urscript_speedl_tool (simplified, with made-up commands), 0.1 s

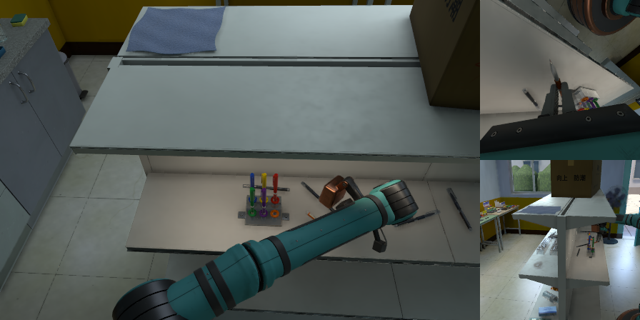R 209 868 527, -46 85 25, -70 -18 -69, 8. Base. Camera 923, -3 74 67, 100 4 0

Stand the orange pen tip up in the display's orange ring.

speedl(in_tool([-0.058, 0.056, 0.003, -0.02, -0.19, 1.34]), a=5)
rq_move(242)
set_base([0.000, 0.000, 0.00])
